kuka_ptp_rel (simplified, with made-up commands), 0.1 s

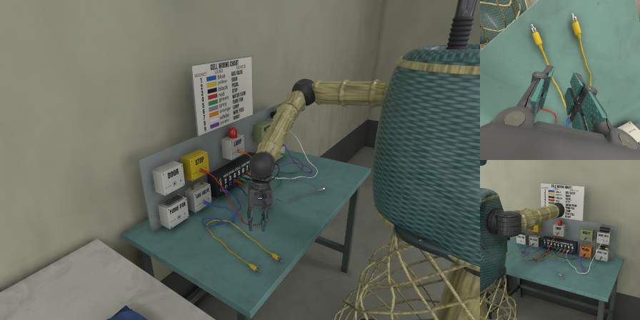R joints 87 8 69 110 -104 -67 -24, 520 208 114, 4 10 -99, 77 63 9, 33. Torso joints 754. Base. Camera -26 971 775, 58 -71 -40, -79 -61 -3

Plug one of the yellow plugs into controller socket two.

PTP_REL {A1 -0.03, A2 -0.78, A3 -0.79, A4 0.12, A5 1.02, A6 0.23, A7 -6.03}
SET_torso({t1 -1.6})
